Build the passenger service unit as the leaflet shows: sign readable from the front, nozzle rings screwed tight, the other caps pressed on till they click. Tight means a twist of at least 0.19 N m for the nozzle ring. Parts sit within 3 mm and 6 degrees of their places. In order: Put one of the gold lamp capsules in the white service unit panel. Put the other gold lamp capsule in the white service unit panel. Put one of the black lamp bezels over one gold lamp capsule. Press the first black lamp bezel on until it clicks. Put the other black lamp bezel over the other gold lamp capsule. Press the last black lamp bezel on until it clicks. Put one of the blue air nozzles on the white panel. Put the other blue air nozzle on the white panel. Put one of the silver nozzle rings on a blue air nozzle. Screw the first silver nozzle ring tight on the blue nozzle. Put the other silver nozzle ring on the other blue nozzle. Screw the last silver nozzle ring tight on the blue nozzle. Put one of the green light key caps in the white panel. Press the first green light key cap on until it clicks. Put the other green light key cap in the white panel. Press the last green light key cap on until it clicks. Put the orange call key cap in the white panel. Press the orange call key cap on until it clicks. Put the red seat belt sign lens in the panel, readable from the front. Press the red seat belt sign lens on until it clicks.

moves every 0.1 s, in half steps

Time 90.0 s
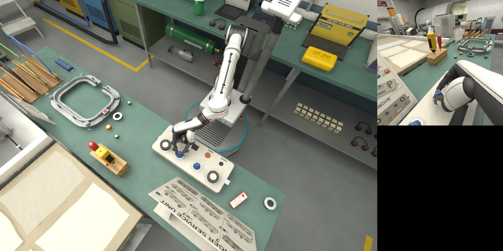C561 R489711333482577438404500527004t522547676i523581678m509564589r486561579l469559572e562644465

hold
hold
Rt501507498i501494498
Rt500499500i500499500
Ri500501500
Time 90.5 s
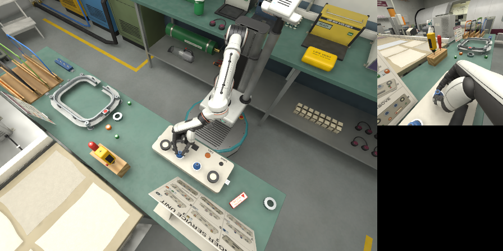C561 R489711333482577438404500527006t522546676i522582678m509564589r486561579l469559572e562644465

Rt500498500i500502500
Rt500498500i500502500
Rt500498500i499503500
Rt500494500i499508500m500497504r500500504l501498505
